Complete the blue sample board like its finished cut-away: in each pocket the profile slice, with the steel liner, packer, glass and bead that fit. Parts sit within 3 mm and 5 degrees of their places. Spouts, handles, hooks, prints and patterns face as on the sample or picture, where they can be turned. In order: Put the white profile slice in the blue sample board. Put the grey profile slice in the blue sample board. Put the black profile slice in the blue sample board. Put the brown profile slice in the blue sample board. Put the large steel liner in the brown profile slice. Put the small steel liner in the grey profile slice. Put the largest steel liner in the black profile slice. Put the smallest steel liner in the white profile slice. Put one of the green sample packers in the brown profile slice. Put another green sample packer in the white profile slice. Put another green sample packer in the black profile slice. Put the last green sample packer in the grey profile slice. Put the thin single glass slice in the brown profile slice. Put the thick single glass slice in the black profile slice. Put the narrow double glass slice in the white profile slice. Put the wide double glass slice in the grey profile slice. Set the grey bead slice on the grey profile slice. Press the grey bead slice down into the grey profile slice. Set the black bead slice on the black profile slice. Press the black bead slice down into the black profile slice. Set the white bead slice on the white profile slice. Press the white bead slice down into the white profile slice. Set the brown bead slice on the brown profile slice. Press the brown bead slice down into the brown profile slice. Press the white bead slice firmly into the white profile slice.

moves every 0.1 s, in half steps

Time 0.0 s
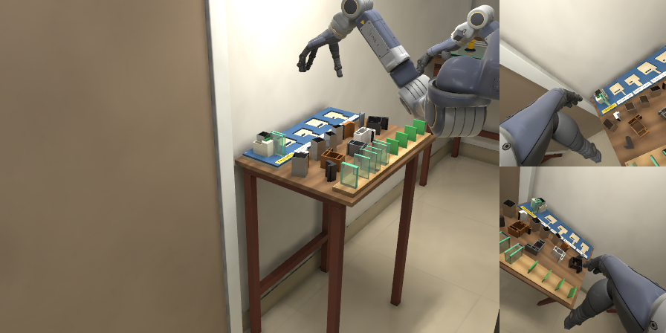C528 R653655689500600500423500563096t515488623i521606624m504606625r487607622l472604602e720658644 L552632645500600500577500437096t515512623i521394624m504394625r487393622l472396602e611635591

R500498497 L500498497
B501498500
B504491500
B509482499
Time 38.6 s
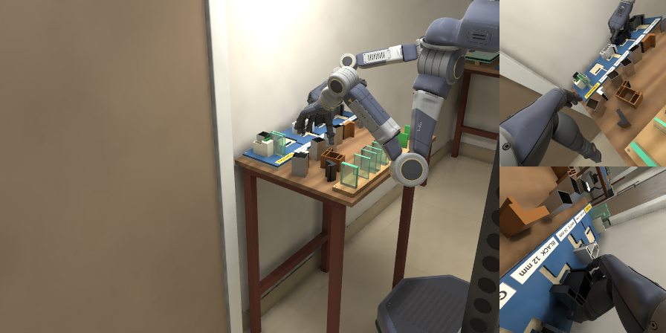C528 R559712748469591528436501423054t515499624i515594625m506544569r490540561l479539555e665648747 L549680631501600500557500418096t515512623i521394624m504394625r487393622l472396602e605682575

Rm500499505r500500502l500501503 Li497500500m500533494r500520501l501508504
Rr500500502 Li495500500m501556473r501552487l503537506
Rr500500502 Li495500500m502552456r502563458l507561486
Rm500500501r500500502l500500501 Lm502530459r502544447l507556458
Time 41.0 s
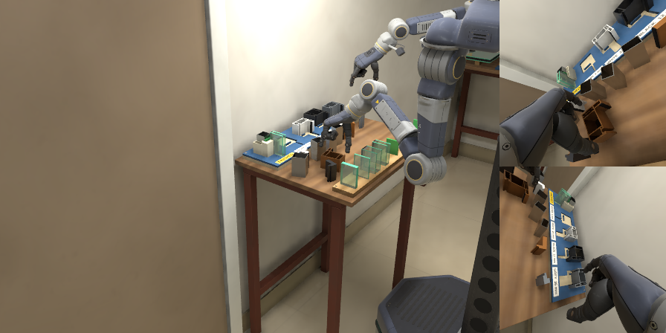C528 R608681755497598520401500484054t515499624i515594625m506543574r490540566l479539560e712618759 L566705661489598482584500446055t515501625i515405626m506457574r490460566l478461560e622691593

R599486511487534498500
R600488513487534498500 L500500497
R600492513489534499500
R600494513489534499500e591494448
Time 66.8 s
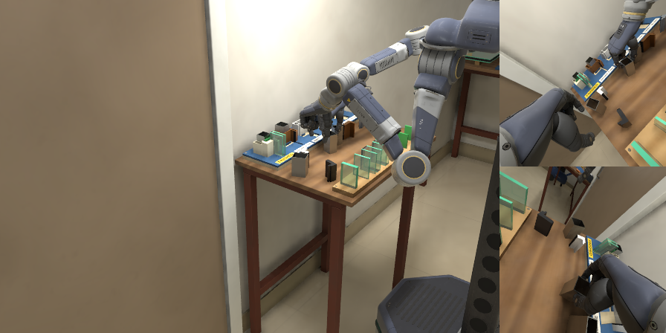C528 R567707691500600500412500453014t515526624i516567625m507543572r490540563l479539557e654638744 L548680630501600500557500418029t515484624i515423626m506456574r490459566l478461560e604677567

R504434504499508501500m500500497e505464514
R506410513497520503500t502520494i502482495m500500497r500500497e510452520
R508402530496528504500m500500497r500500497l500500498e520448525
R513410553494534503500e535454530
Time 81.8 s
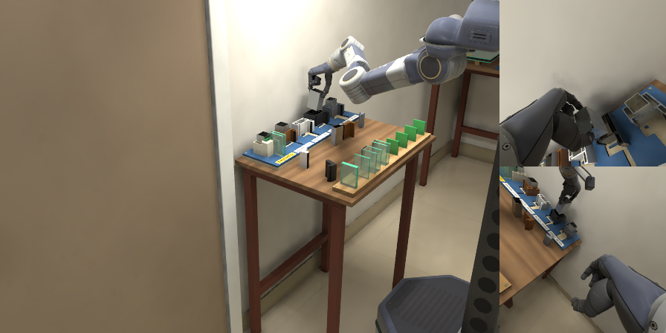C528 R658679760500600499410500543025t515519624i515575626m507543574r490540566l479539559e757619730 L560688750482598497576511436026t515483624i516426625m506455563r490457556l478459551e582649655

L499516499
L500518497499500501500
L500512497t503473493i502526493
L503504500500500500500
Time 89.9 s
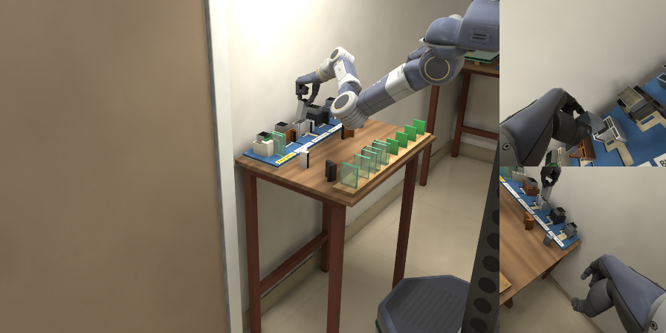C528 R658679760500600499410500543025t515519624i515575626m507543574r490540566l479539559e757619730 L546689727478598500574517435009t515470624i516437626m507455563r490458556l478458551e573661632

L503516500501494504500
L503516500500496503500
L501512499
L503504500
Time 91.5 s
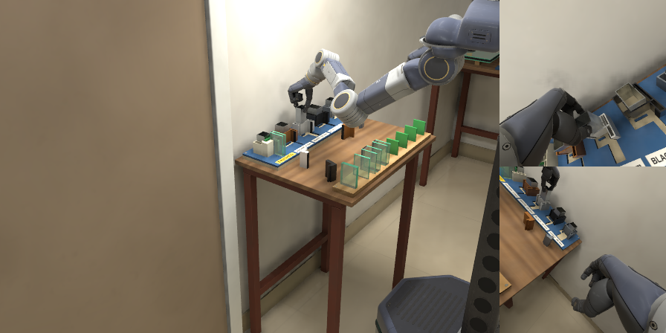C528 R658679760500600499410500543025t515519624i515575626m507543574r490540566l479539559e757619730 L543696727499600499578500437009t515470625i516437626m507455563r490458556l478458551e573660634

L499538499e504508499
L500534497e506510497
L501526499e507508499
L500518497e506504500
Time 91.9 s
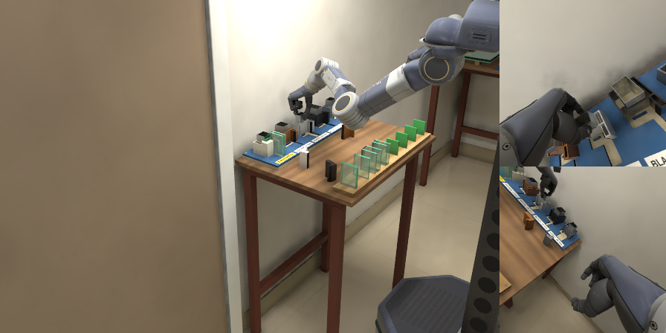C528 R658679760500600499410500543025t515519624i515575626m507543574r490540566l479539559e757619730 L543703727499600499578500437009t515470625i516437626m507455563r490458556l478458551e574662633

L500510497e503502500
hold
L500498497
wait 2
Lt501491498i501508498
Lt501500500i500501500
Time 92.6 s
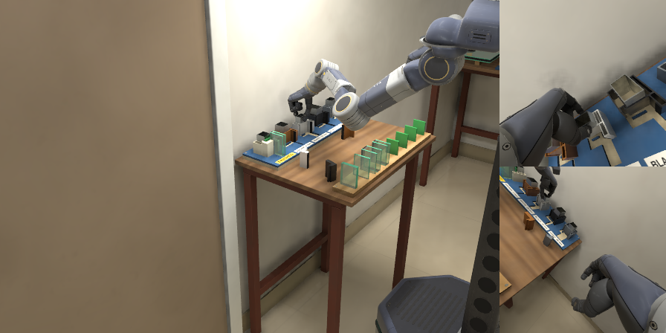C528 R658679760500600499410500543025t515519624i515575626m507543574r490540566l479539559e757619730 L543704727499600499578500437009t515470625i516437626m507455563r490458556l478458551e575662633

Lt500502500i500499500
Lt500503500i500497500
Lt500503500i500496500
Lt500506500i500493500m500500502r500501502l500501501
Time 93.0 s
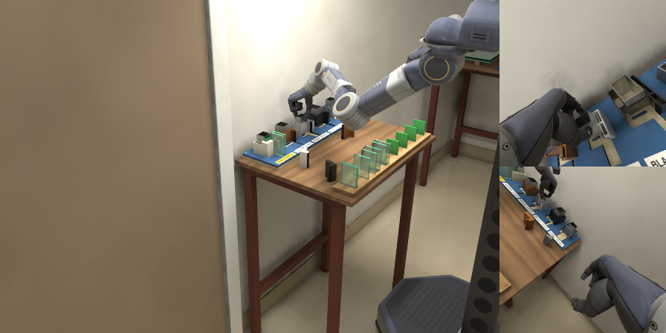C528 R658679760500600499410500543025t515519624i515575626m507543574r490540566l479539559e757619730 L543704727499600499578500437014t515473625i515434626m507455563r490458556l478458551e575662633

Lt500504500i500495500m500501506r501503503l501502505
L500498497m500500506r500502506l500501503
Lm500500506r500501504l501502506
L502486496m500500505r500500503
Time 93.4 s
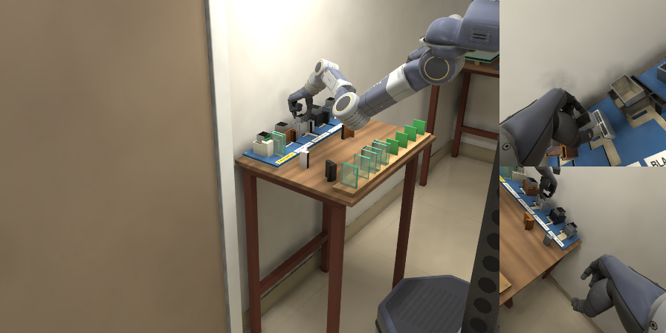C528 R658679760500600499410500543025t515519624i515575626m507543574r490540566l479539559e757619730 L543704727499600499578500437020t515477625i515429626m507456569r490460561l478460555e575662633

L505464493m500501504r500500502
L522452483499500501500t500506500i499495500m500501503r500500502
L554458462t500513500i499488500r500500502l500500502
L581470444497500503500r500500502e505526463
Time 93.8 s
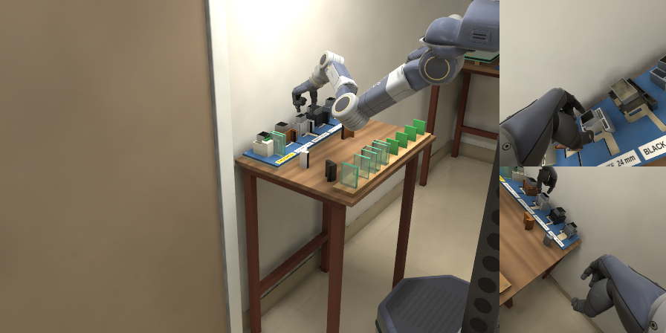C528 R658679760500600499410500543025t515519624i515575626m507543574r490540566l479539559e757619730 L548696724498600498578501437026t515482625i515424626m507457573r490460563l478461559e574663630

L590480436497500503500i500493499r500500502e511530461
L591490434496502501500m500500501r500500502e517532466
L593494436496502501500l501500500e521532470
L593496436496500501500e524532476
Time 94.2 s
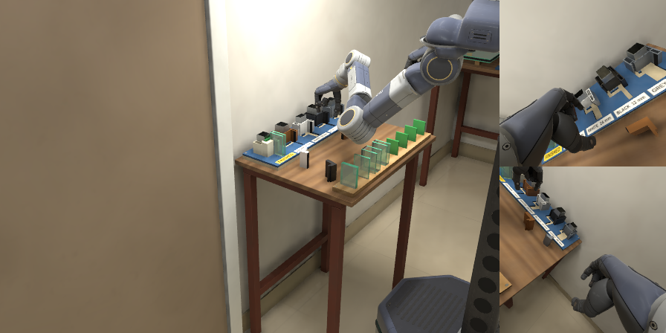C528 R658679760500600499410500543025t515519624i515575626m507543574r490540566l479539559e757619730 L568693710496600497577501437038t515490625i515417625m507457574r490460566l478461560e577670622

L593500436494500503500e525530480
L593502436e526528482
L593502436496502501500e529526485
L593504436496502501500e532526488
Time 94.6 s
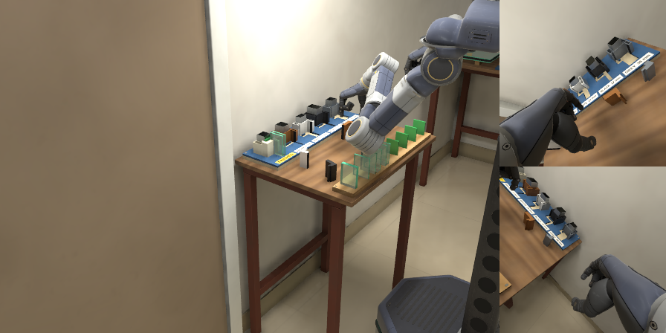C528 R658679760500600499410500543025t515519624i515575626m507543574r490540566l479539559e757619730 L588693697494600494577501436038t515490625i515417625m507457575r490460566l479461560e583676617

L593508436494500503500e533524492
L587510441e533522495
L574510450496502501500
L565512455e555534486
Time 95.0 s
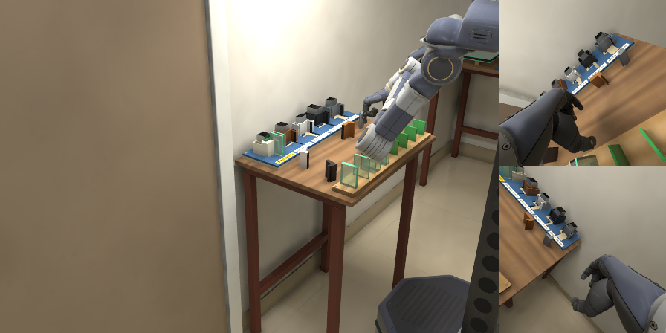C528 R658679760500600499410500543025t515519624i515575626m507543574r490540566l479539559e757619730 L606694684492599492577501436038t515490625i515417625m507457575r490460566l479461560e590681615

L559514458497500503500e598550469
L555518459e610548458
L544520466499500501500e587530457
L527518479e550514469
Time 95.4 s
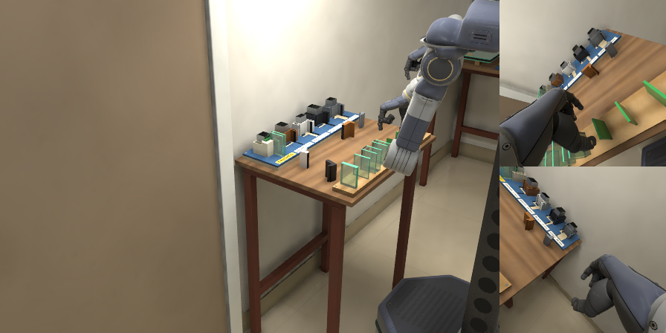C528 R658679760500600499410500543025t515519624i515575626m507543574r490540566l479539559e757619730 L617698676491599490577501436038t515490625i515417625m507457575r490460566l479461560e610690607

L512512489e522504483
Le507500493
L500502497
hold
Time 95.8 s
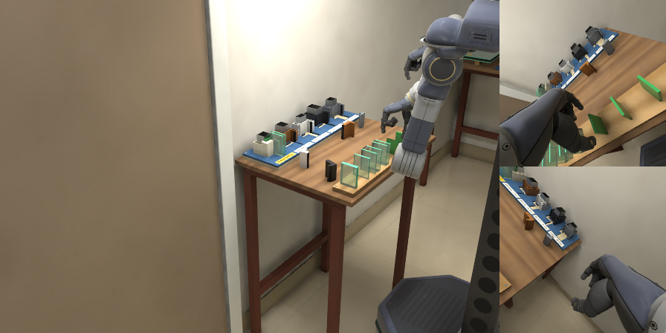C528 R658679760500600499410500543025t515519624i515575626m507543574r490540566l479539559e757619730 L619700676491599490577501436038t515490625i515417625m507457575r490460566l479461560e613691605

hold
hold
L500500497
hold
hold
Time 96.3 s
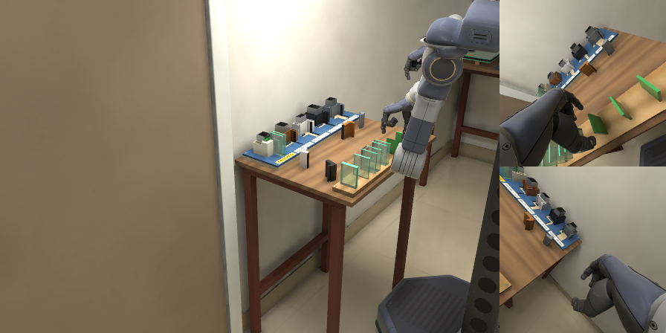C528 R658679760500600499410500543025t515519624i515575626m507543574r490540566l479539559e757619730 L619700676491599490577501436038t515490625i515417625m507457575r490460566l479461560e613691605

L500500497499500501500
hold
L503510497
L503522497499502499500t500498499i500501500
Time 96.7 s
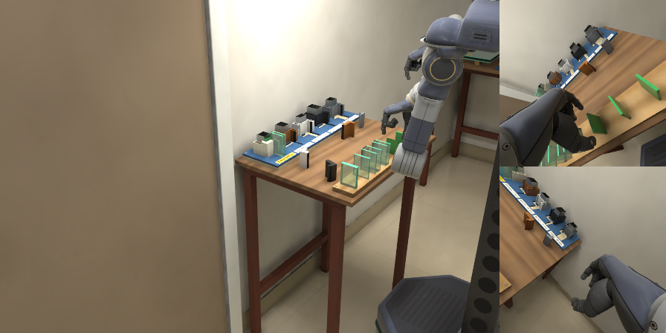C528 R658679760500600499410500543025t515519624i515575626m507543574r490540566l479539559e757619730 L619702676490599489576500435038t515490625i515417625m507457575r490460566l479461560e613691605

L500526497t500497500i500504500m500500499
L500524497500500500500t500499500i500502500m499500500
L500518497t500495500i500505500
L500512497t500496500i500505500
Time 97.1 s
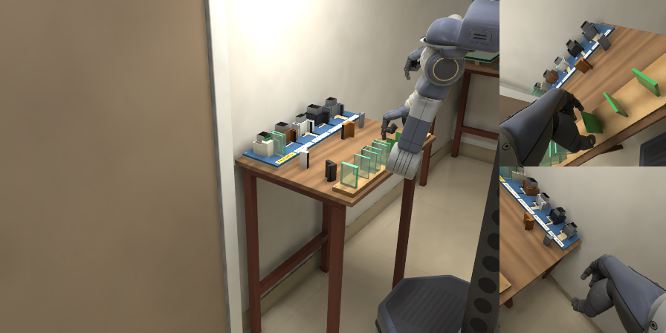C528 R658679760500600499410500543025t515519624i515575626m507543574r490540566l479539559e757619730 L619706675491599489576500435033t515487624i515421625m506457574r490460566l479461560e609690603

hold
Lt500496500i500505500m501500500
Lt500496500i500505500
Lt500496500
Lt500495499i500505499l500500499
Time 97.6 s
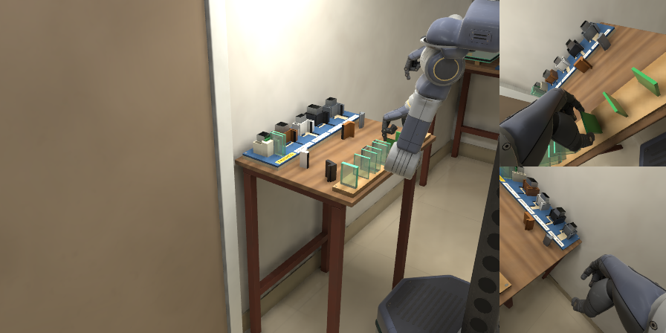C528 R658679760500600499410500543025t515519624i515575626m507543574r490540566l479539559e757619730 L619707675491599489576500435027t515483625i515425625m507457574r490460566l479461560e608690603

Lt501487498i502512498m500500497r500499498l500500498
L500498497t502480496i503520496r500500497l501500497
L499482499500508500500t502479496i503520496m500500497
L496460498500516500500t501478495i502522495m500500497r500500497l501499497
L481440503500526500500m500500497r500500497
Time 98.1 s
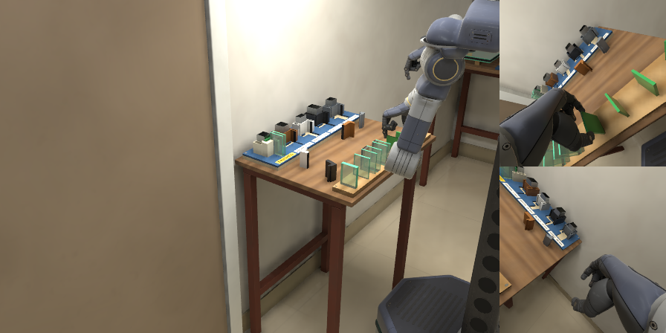C528 R658679760500600499410500543025t515519624i515575626m507543574r490540566l479539559e757619730 L619702676490599489572500431025t515482624i516427625m507457571r490460563l479461557e609690603

L466428507499534501500m500500497l500500498
L448428511499536501500m500500497r500500497l500500498
L435436515500538500500
L425446519501538501500m500500497r500499497l500499498
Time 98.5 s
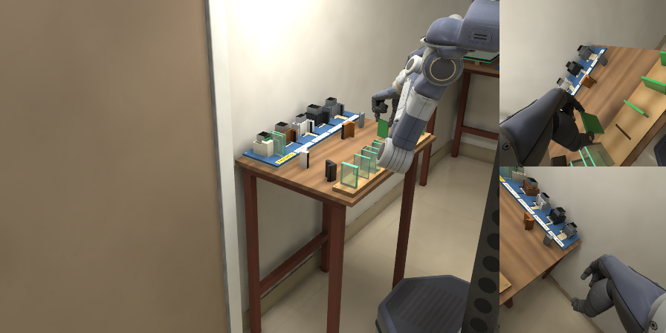C528 R658679760500600499410500543025t515519624i515575626m507543574r490540566l479539559e757619730 L608688679487599491551499414025t515482624i515426625m507457567r490460560l479460554e602688608

L420454518501538501500
L417464518499538501500m500500497r500499498l500499498
L415470519499538501500
L415478519501538501500e449468479
